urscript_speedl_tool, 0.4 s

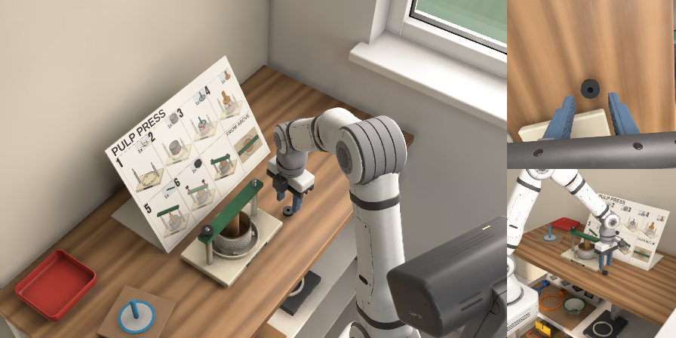R 95 1207 981, 1 100 -1, 70 -1 -71, 41. Base. Camera 2061, 1 74 67, 100 -1 0

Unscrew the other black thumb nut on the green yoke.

speedl(in_tool([-0.100, 0.040, -0.109, 0.00, 0.01, 1.94]), a=5)
rq_move(154)
set_base([0.000, 0.000, 0.000])
